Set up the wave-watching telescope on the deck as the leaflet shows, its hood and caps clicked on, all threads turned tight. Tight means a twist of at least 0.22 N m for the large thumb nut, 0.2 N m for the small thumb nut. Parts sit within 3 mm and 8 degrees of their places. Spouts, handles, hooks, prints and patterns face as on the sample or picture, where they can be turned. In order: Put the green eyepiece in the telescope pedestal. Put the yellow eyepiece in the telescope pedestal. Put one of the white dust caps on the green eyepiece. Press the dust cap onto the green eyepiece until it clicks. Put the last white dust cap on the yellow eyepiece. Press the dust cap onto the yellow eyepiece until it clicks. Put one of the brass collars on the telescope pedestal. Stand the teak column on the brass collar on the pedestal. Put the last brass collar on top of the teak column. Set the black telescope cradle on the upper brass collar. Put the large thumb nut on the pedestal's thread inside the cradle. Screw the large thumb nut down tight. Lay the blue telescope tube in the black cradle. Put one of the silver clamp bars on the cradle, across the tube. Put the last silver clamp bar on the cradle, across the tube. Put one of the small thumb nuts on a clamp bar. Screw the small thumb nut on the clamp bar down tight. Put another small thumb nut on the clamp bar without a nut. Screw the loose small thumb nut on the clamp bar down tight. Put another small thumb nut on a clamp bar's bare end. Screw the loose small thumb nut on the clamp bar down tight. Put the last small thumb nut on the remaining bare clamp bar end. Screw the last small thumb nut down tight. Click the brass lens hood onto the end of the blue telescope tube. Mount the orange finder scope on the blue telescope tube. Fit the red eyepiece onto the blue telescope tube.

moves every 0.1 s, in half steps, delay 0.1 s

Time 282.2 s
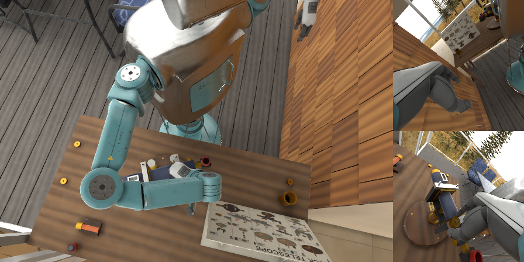C571 R487725282500600500419500558023t515521624i515573626m506543573e445654263 L607707432500600500496500600033t515486624i515420625m506456574e553633490

R500500500500398500500t500510500e539492498
R500500500500408500500i500494500
R500500500500422500500t500504500i500493500
R501500502500460500500t500499500i500497500
R498500501500512500500t500506498i501492498m500500499
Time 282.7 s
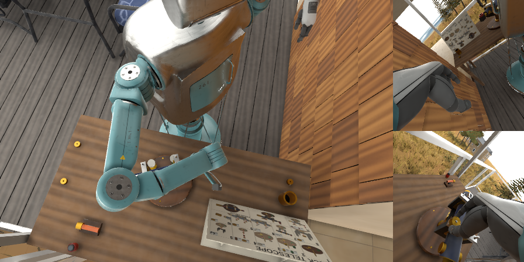C571 R488725282500600500403500478012t516528625i515567626m506543573e453652262 L607707432500600500496500600033t515486624i515420625m506456574e553633490

R500500500500560500500t501513496i502487495m500500497e494500501
R500500500500592500500t501509498i502492497
R500500500500610500500t501507498i501495498m500500497
R500500500500616500500t501506499i501494499m500500497e451510504
R500500500500616500500t501508498i500492498m500500497
